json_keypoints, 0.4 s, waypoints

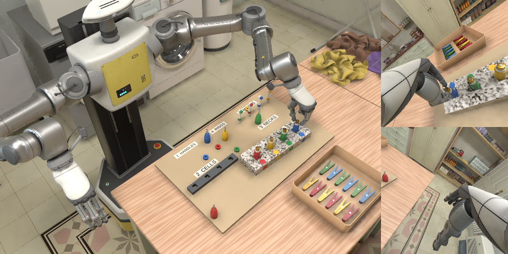R 553 -453 249, 0 1 -100, 99 -17 0, 104, tips 9 -10 133, 25 112 135, 7 113 135, -11 113 131. L 730 326 104, -2 1 -100, -100 -3 2, 8, tips 16 -33 134, 17 -68 136, 7 -48 68, -11 -46 61. Base. Camera 1128 -573 1076, -51 45 -73, 71 71 -6
{"right": {"points": [552.9, -454.2, 369.0, 491.7, -443.2, 249.2, 613.7, -463.7, 248.9], "thumb": [8.8, -10.0, 133.1], "index": [24.9, 112.2, 134.9], "middle": [6.5, 112.7, 135.3], "ring": [-11.4, 113.1, 131.3]}, "left": {"points": [732.5, 325.1, 223.5, 715.7, 326.0, 103.9, 744.1, 326.8, 103.3], "thumb": [15.7, -33.5, 134.1], "index": [16.6, -67.7, 135.9], "middle": [7.2, -48.5, 68.2], "ring": [-10.8, -46.1, 60.6]}, "base": [0.0, 0.0, 0.000]}

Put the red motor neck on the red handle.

{"right": {"points": [552.8, -453.6, 369.3, 491.7, -442.9, 249.4, 613.7, -463.3, 249.2]}, "left": {"points": [732.7, 303.9, 252.4, 709.9, 304.7, 132.9, 750.5, 305.9, 132.1], "thumb": [14.2, -24.8, 134.1], "index": [15.9, -76.2, 135.9], "middle": [6.3, -47.1, 78.8], "ring": [-10.7, -43.7, 70.7]}, "base": [0.1, -0.2, 0.000]}
